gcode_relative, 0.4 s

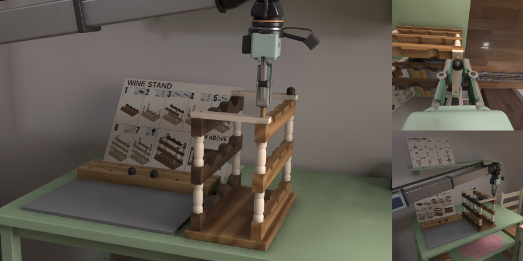R 1067 19 1133, -1 0 -100, 9 -100 0, 20. Camera 1332 -1122 1336, -33 92 -23, 94 34 1

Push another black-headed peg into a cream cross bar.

G91 G1 X0.2 Y0.1 Z-17.9 A0.0 B0.0 C0.0 S0.1
